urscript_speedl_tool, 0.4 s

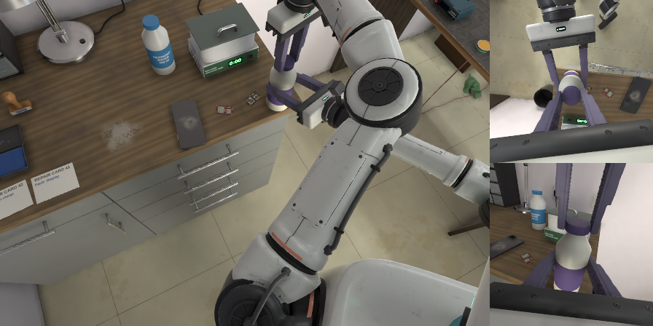R 118 676 523, -62 34 71, 75 0 66, 65. L 119 593 522, 0 100 0, -75 0 -66, 40. Camera 765, 3 92 39, 100 -3 0

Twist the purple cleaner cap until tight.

speedl(in_tool([0.000, 0.000, 0.000, 0.00, 0.00, 0.00]), a=5) # right
rq_move(141) # right
speedl(in_tool([-0.001, 0.000, 0.002, 0.00, 0.00, 1.69]), a=5) # left
rq_move(196) # left
